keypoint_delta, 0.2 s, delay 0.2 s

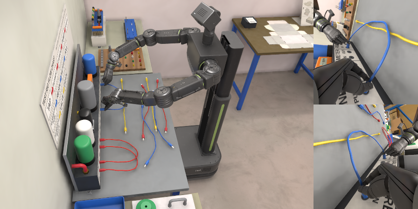R -324 1213 1458, -55 83 -2, 24 13 -96, 0, tips 17 35 104, 14 50 107, 5 37 53, -9 36 47, -18 35 43. L -287 1213 1207, -50 84 -22, 20 -14 -97, 0, tips 15 -33 105, 15 -48 107, 6 -38 53, -8 -36 47, -18 -35 43. Base. Camera 1279, 3 69 72, 100 -4 0

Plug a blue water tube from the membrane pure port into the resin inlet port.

R506502497500499501500500501t499520491i505472488m500500500r500500500l500500500 L505501504500500498500500498t500478490i503527488m500500500r500501500l500500500 B501500500
